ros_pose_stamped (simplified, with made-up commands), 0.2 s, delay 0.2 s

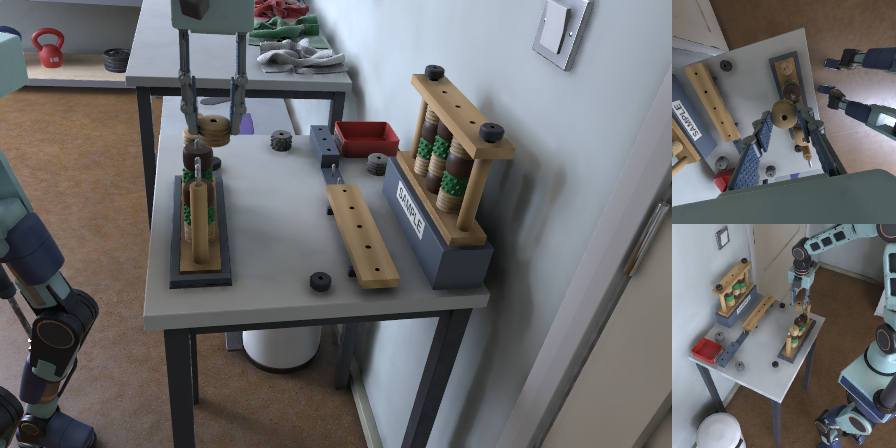R 468 36 212, 0 0 -100, -92 -39 0, 41. Camera 726 -631 541, -9 82 -57, 98 19 11
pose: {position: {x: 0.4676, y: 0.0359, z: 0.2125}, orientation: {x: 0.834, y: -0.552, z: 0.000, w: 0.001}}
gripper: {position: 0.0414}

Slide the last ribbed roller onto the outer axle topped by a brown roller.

pose: {position: {x: 0.4531, y: 0.0163, z: 0.2024}, orientation: {x: 0.834, y: -0.552, z: 0.000, w: 0.000}}
gripper: {position: 0.0298}
